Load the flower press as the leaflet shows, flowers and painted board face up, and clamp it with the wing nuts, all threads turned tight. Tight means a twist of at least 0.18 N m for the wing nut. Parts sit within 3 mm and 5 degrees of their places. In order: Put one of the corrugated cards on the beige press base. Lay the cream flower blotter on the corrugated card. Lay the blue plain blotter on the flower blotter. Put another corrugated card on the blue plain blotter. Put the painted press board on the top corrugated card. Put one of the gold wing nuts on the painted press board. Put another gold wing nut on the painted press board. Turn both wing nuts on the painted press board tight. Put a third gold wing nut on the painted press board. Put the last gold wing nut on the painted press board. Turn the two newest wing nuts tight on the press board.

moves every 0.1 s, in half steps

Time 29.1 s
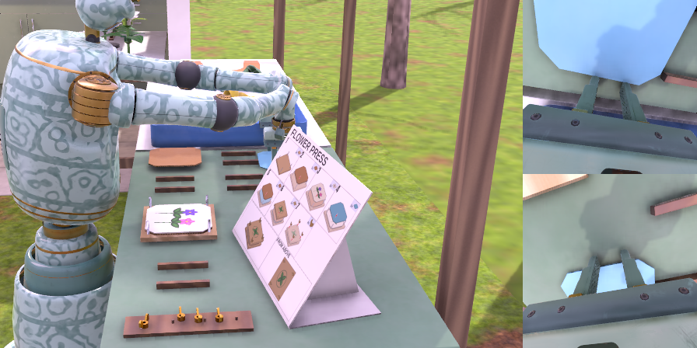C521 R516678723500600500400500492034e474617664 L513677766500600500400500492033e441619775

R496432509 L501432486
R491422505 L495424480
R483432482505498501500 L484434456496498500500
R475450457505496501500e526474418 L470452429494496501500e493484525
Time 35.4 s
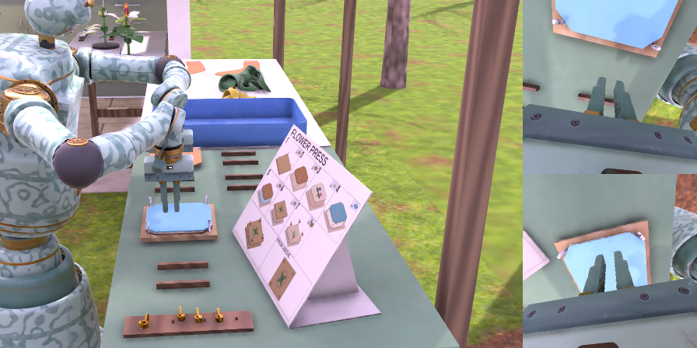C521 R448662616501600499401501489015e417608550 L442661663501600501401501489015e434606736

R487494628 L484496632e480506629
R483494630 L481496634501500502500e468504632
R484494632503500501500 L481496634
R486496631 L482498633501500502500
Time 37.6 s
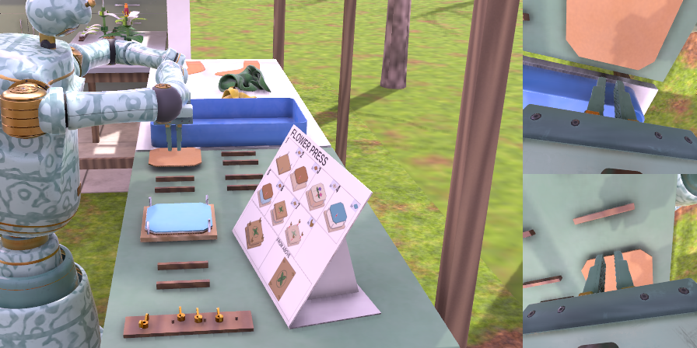C521 R437661715500600500401500489015e441605643 L431661764500600500401500489015e373607808

R498498497
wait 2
R500500500
hold
R498510501503500501518 L500506500498500501518
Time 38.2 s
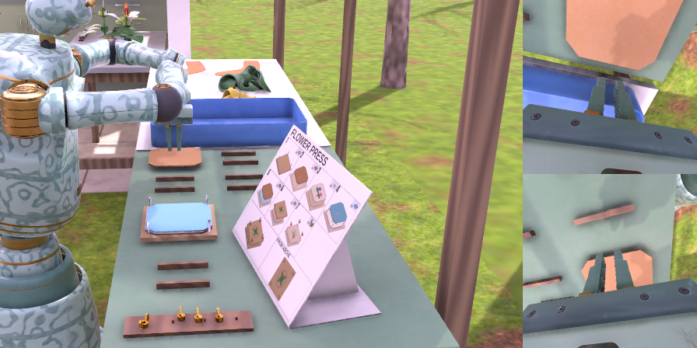C521 R437661714500600500401500489015e441605642 L431661764500600500401500489015e373607808

R499528505 L504522502497500499500
R498546508503500501500 L505540504497500499500
R498558508503500501500 L502552503
R499554503 L500550500
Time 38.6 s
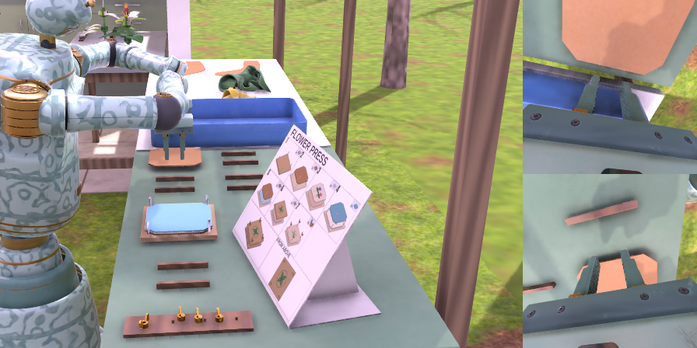C521 R437670716500600501401500489033e440612643 L432669765500600499401500488033e373609808

R500540500 L500540500499502498500
R499524503 L501524497
R497512511 L499512491
R496504516 L500504484
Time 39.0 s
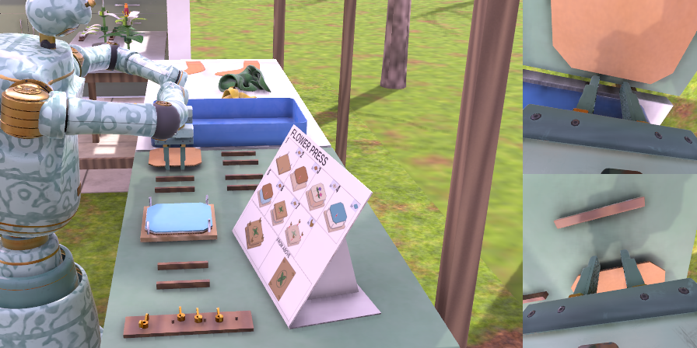C521 R437676717499600502401500489033e439616644 L432675764500600498401500489033e374611808

R497500518 L502500483
R497498515 L502498487
L499498487
R495488512 L498488485
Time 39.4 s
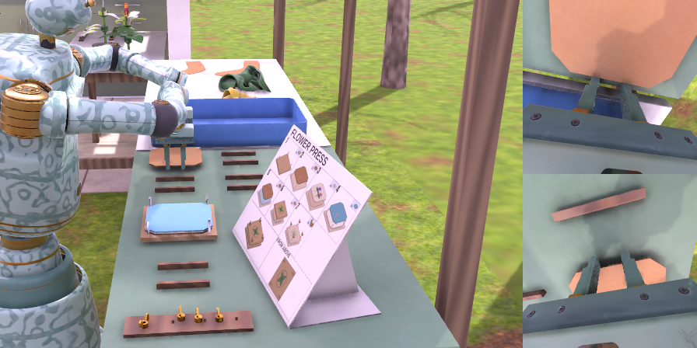C521 R437677719500600500401500489033e438616646 L433675763500600500401500489033e375612807

R494468510 L500468484496500500500
R495446507 L501448481
R496430500 L499434475
R500436479 L503440454
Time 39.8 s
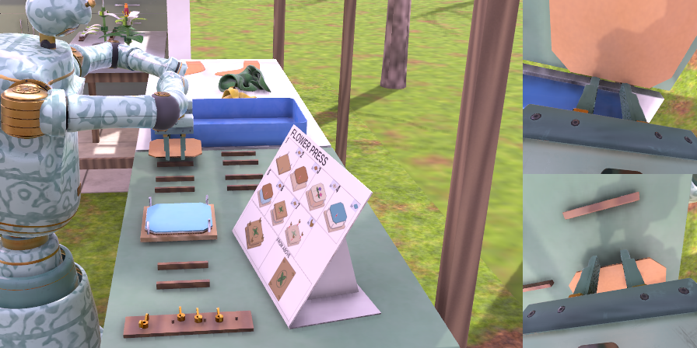C521 R437667718500600500401500489033e439609646 L433666762500600501401500489033e376609808

R503460445 L509460421
R507480420 L512480393
R510490409e528504401 L513490384
R509494407e520510396 L514496381
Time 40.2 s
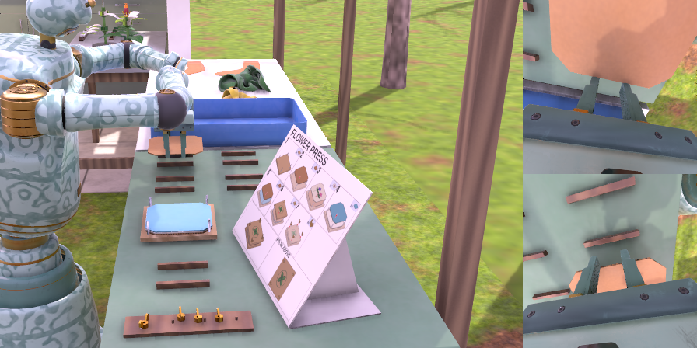C521 R440662701501600500401501489033e446606628 L435661745500600501401500489033e390609802

R508496405 L514496381
R508496405 L512496382
R508496405 L512496382
R509496407 L512496382
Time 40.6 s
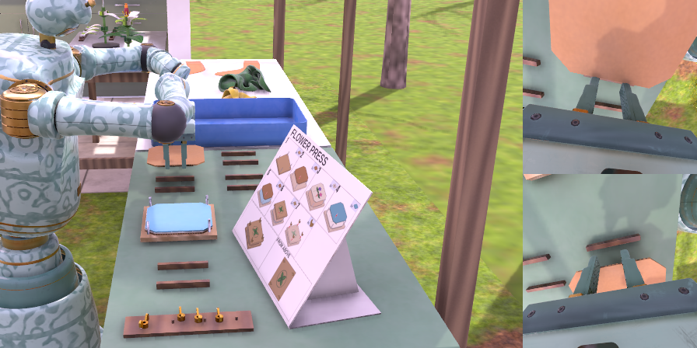C521 R442662678501600500401501489033e447606606 L438661722500600501401500489033e409608789

R509496404 L514496381
R509498404e475514397 L514496381
R508498403 L514494381
R509496404 L515494383
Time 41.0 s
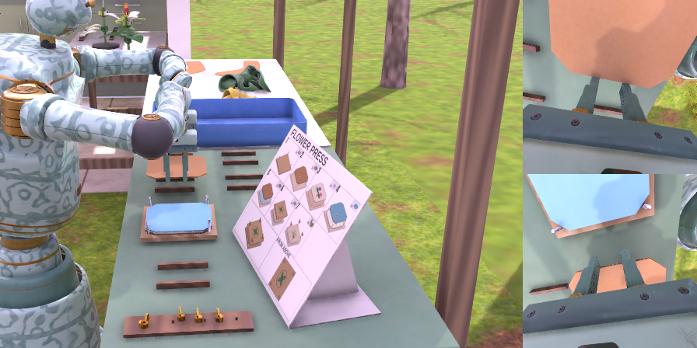C521 R446662656500600501401501489033e442607583 L441660699500600501401500489033e424607770

R508496405 L513496384
R508498403 L514496381
R509498404 L515494383
R509498407 L514494385
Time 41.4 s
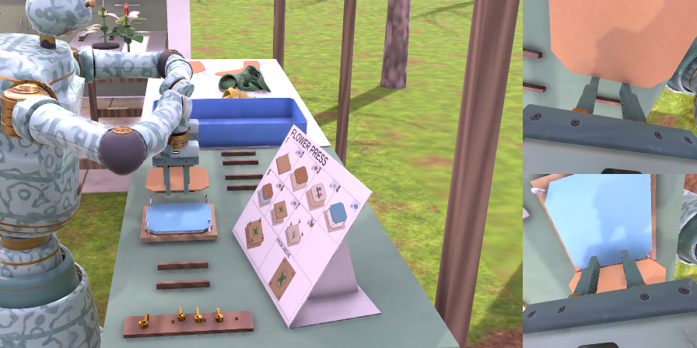C521 R449662633500600501401500489033e430608563 L444660677499600501401499489033e432605749

R508496405 L514496385
R507496408 L514496388e505510398
R506498415 L514496392e498510402
R504504435 L510502413e496510421
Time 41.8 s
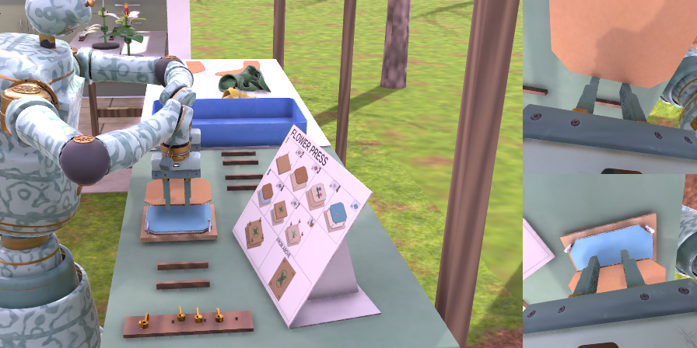C521 R452661612500600501401500489034e415607549 L447660656499600501401499490033e434606727

R499514463 L505510441e494514450
R497514490 L503512468e497516474
R496504505 L502504483
R494500510
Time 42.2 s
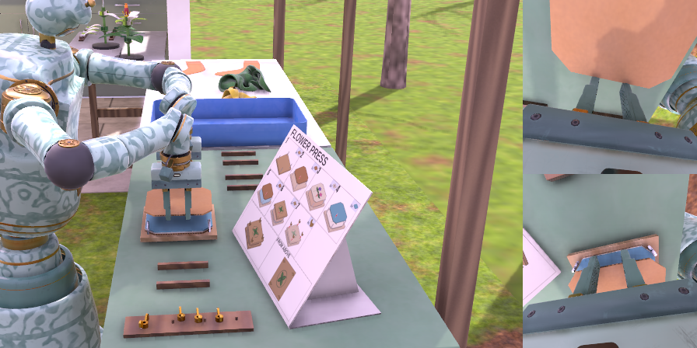C521 R453664605500600500401500489034e411608546 L448662649499600500401499490033e433608720

hold
hold
R492510514 L495510491495496499500
R492524514503496501500 L493526492
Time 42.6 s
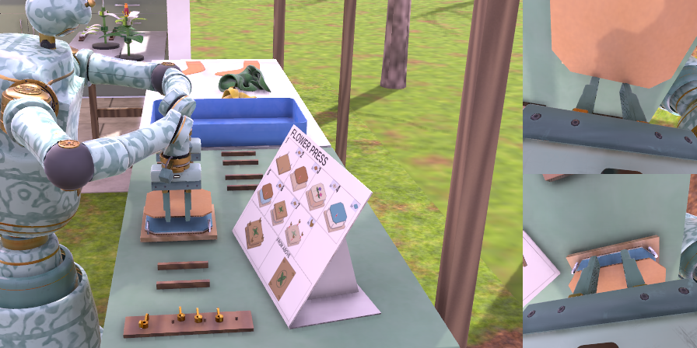C521 R452666605500600500401500489034e411608546 L448664649500600500401500489033e433609721

R494534513 L495534491495496499500
R494534513 L498534492
R494528513 L499526491
R494520513 L499518491
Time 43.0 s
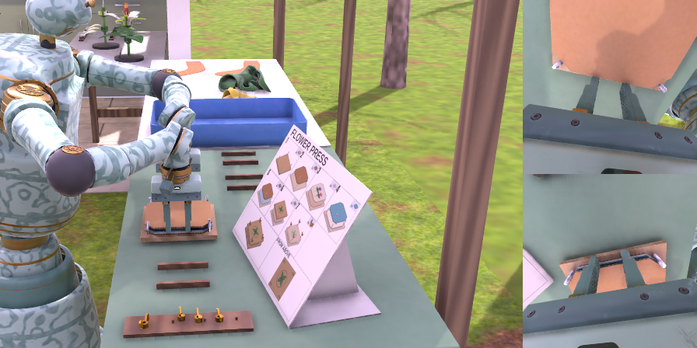C521 R452673605500600499401500489034e411611546 L447671649500600499401500489033e433614721

L499508491
hold
hold
R497502506503498501500 L499496494497498499500
R497502499501500502500 L499494498498500501500
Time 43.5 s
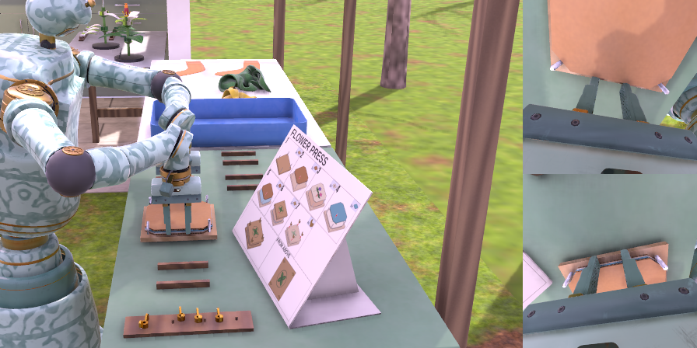C521 R452674605501600499401500488034e411612546 L447672649500600499401500489033e432614721

R499494494 L499490505
R500482488502500499503 L498480513499500498482
R504456495502504499500 L503454517
R510434510500510500500 L510434524500498500500
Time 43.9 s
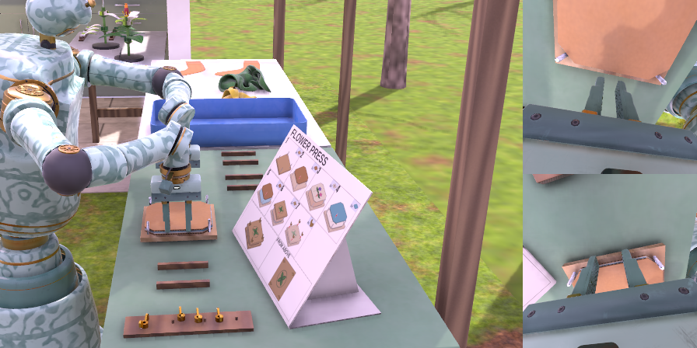C521 R453669604500600500401500490036e410610546 L448667651500600499401500489015e433611724

R533448541500528500500 L530450556
R555474570500548500500 L552476593
R566490586501558502500 L562494610
R565492587500560500500 L563496612
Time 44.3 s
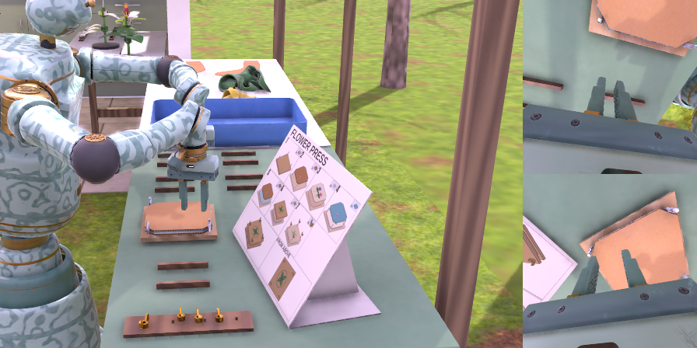C521 R463662616500600500402500520036e424608556 L457660668500600498401500488015e434607738

R564492586502560499500 L560496611e489512576
R565494585502558499500 L559496609e486512568
R566494586502558499500 L562498610e485508562
R566494586502560499500 L562496610e484506553
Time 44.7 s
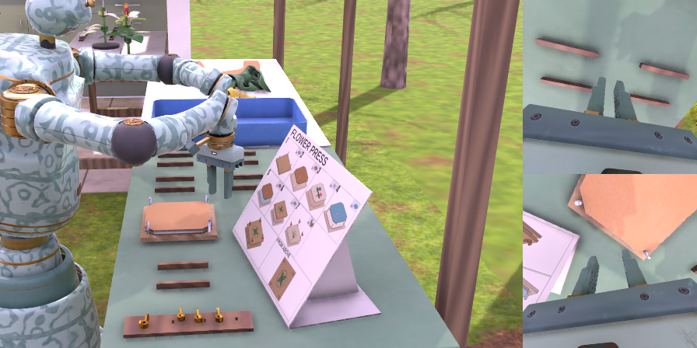C521 R477661635499600500420499560036e438605575 L471659692500600499401500488015e431609754

R565494585501560497500 L560496611
R565494585501560497500 L560496611502498499500
R565494585502558499500 L562496610
R564494583502558499500 L561496605
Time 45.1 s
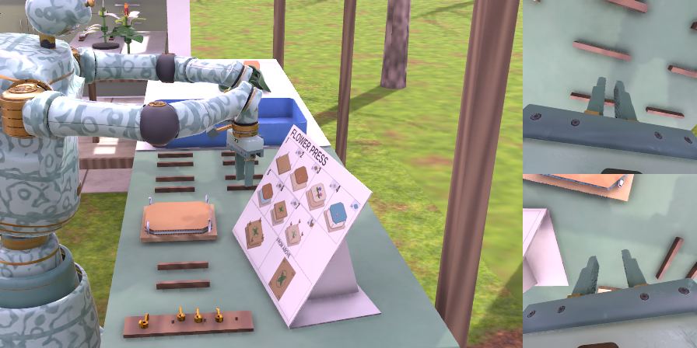C521 R492660653499600500454499589036e446602598 L484659716499600499401499488015e428610762

R558496575501552497500 L554498596
R549498564501544497500 L544500581
R534506543501530497500 L531506554
R519514521501516497500 L516514528503500498500
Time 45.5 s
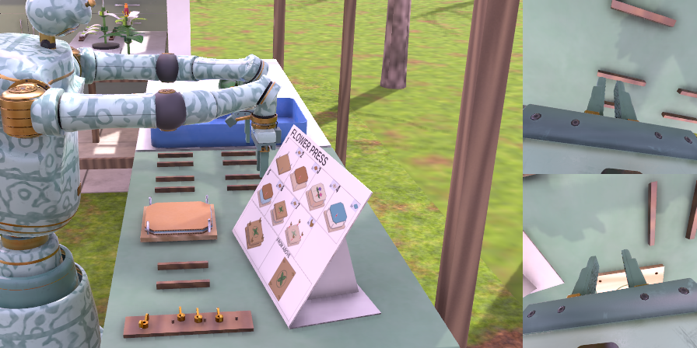C521 R502660667499600500485499599036e447602620 L494659733499600499401499488015e428610762

R508512507 L507510508
hold
hold
hold
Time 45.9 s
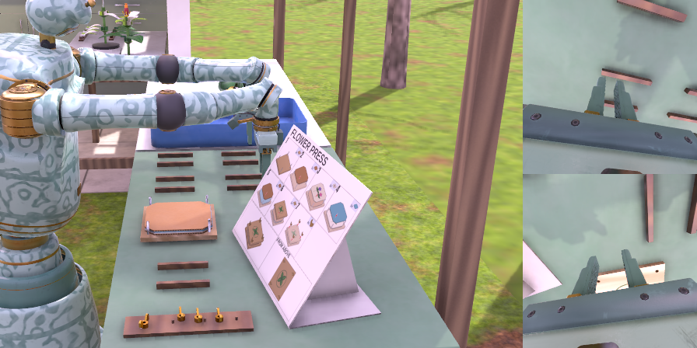C521 R503661668500600501487499599036e447603622 L495661735500600500401500488015e428611762

hold
B501500500
B503501499
B506501499
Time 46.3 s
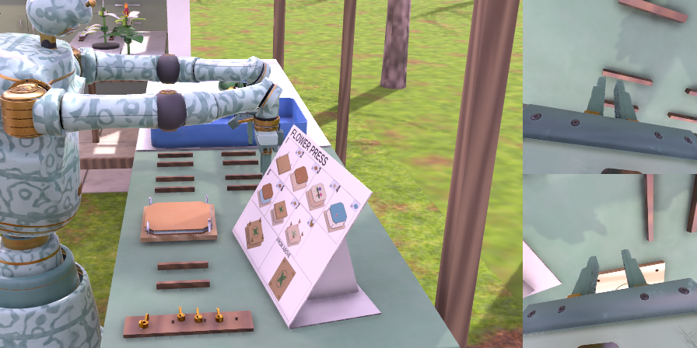C521 R504661668500600501487499599036e447603622 L496661735500600500401500488015e428611762

B509502500
B512503500
B513503499
B514503499
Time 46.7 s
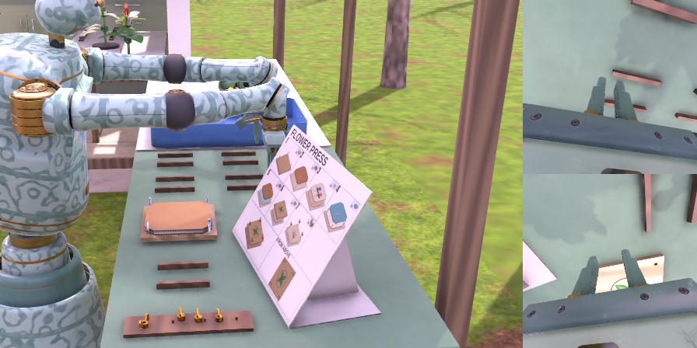C521 R509662670500600501487499599036e452603624 L501661736500600500401500488015e433611763

L497498499 B516503499
B517503499
B518504499
B518504500
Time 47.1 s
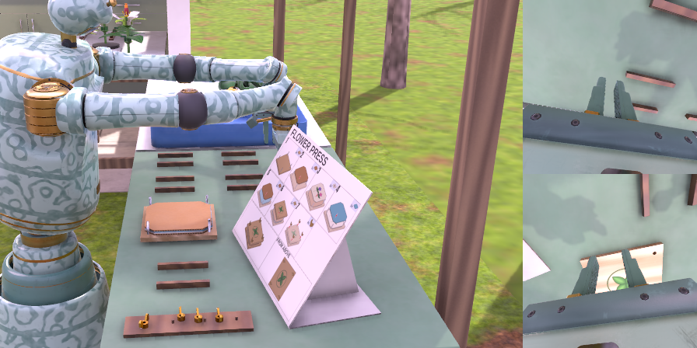C521 R516661671500600501488499599036e459603625 L509661738500600500401500488015e440611766

B517504500
B516504499
B515503499
B514502499
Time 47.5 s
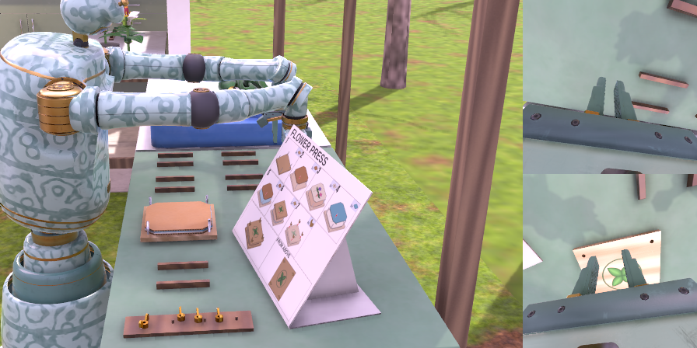C521 R523661673500600501488499599036e465603628 L515661740500600500401500488015e447611768

B512502499
B509502500
B506502500
B504501500
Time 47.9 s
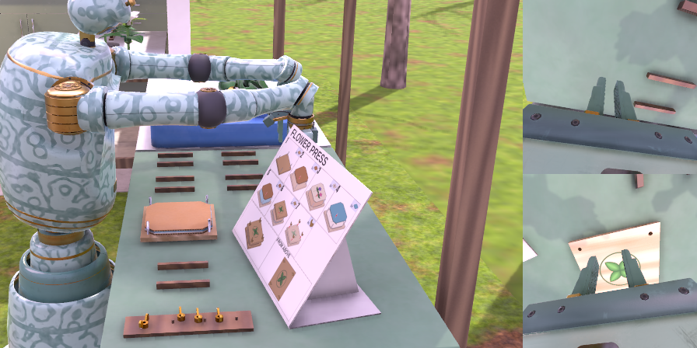C521 R526661674500600501488499599036e469603629 L519661741500600500401500488015e451611769

hold
hold
hold
R502516503
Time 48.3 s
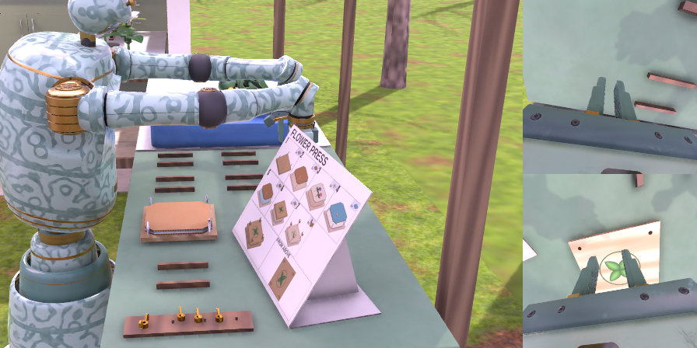C521 R526662674500600501488499599036e470603629 L519661741500600500401500488015e452611769

R506536506
R509550511
R509554511499502498500
R505544509
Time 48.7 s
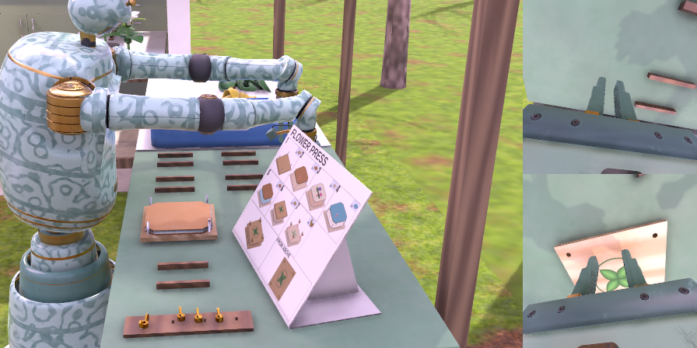C521 R528673676500600500489500599036e468609636 L519661741500600500401500488015e452611769

R502532503
R501524502
R499520503
R490510510
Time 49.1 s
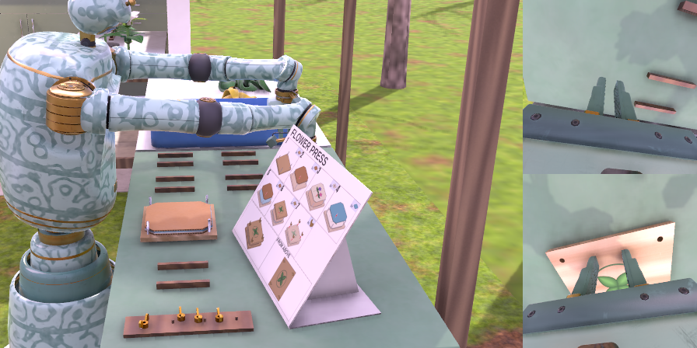C521 R528677677500600500489500599037e467612639 L519661741500600500401500488015e452611769

R478508522
R469508530
R466508533
R462508538
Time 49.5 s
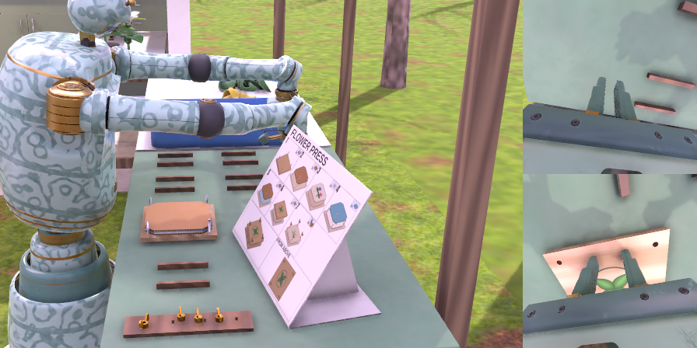C521 R522677683501600500489500599037e468612636 L519661741500600500401500488015e452611769

R463508535
R465508534
R463508535
R469508530e501496506
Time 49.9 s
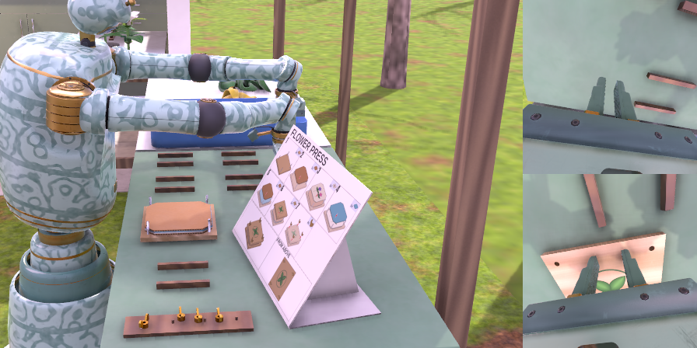C521 R515677690501600500489500599037e468612636 L519661741500600500401500488015e452611769

R475506524
R481488516
R492466502501498502500
R501442495500492500500 L501498497
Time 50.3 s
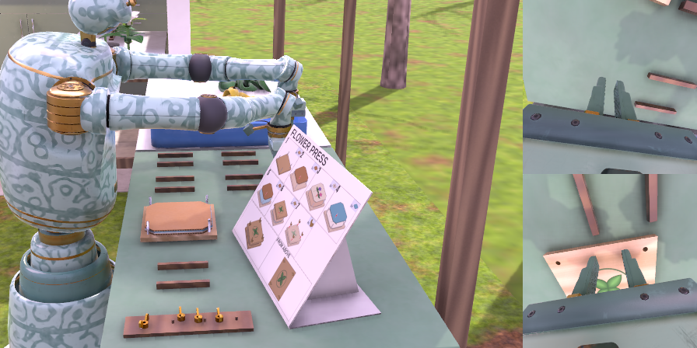C521 R513672692500600500488500599036e468609636 L519661741500600500401500488015e452611769

R505432488500480500479 L499496491
R510446478500462500500 L502496483
R514468469498448501500 L503496477
R520484463498442501500 L504496475
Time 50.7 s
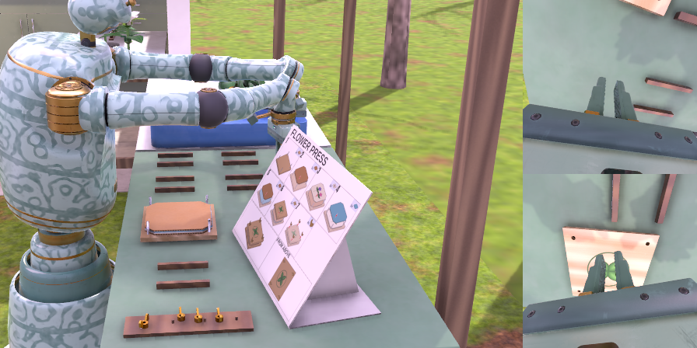C521 R516662687500600500458500591015e469604632 L520660737500600500401500488015e453611766

R520490463500440500500 L504496475
R520492463500438500500 L504496475
R520494463500438500500 L503494473
R520494463499438498500 L504494475
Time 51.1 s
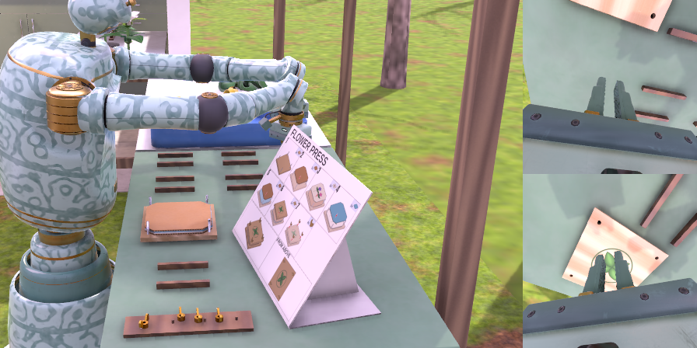C521 R520661679500600500422500563015e470606628 L521660732500600500401500488015e454610762

R520492463499438498500 L503496473
R521492465500438500500 L503496473
R521492465500440500500 L503496473
R520494463499440498500 L504496475
